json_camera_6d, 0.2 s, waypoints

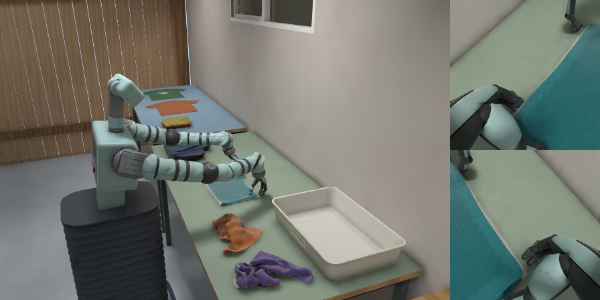R 152 213 1848, -35 90 28, 75 8 66, 56, tips 13 5 104, 18 74 105, 3 74 106. L 47 133 2046, -27 95 13, -95 -23 -21, 57, tips 13 -5 104, 18 -74 105, 4 -74 105. Base. Camera 939, -3 -92 -38
{"right": {"position": [0.152, 0.213, 1.848], "rotation": [-0.569, -0.438, 0.696, 0.746, 0.081, 0.661], "gripper": 0.056, "thumb": [0.013, 0.005, 0.104], "index": [0.018, 0.074, 0.105], "middle": [0.003, 0.074, 0.106]}, "left": {"position": [0.047, 0.133, 2.046], "rotation": [0.174, 0.182, -0.968, -0.948, -0.235, -0.215], "gripper": 0.057, "thumb": [0.013, -0.005, 0.104], "index": [0.018, -0.074, 0.105], "middle": [0.004, -0.074, 0.105]}, "base": [0.000, 0.000, 0.000]}

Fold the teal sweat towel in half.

{"right": {"position": [0.159, 0.212, 1.850], "rotation": [-0.575, -0.427, 0.698, 0.759, 0.039, 0.650], "gripper": 0.057, "thumb": [0.013, 0.004, 0.104], "index": [0.018, 0.075, 0.106], "middle": [0.003, 0.074, 0.106]}, "left": {"position": [0.055, 0.132, 2.049], "rotation": [0.165, 0.193, -0.967, -0.961, -0.189, -0.201], "gripper": 0.057, "thumb": [0.013, -0.005, 0.104], "index": [0.017, -0.074, 0.105], "middle": [0.004, -0.075, 0.105]}, "base": [0.000, 0.000, 0.000]}
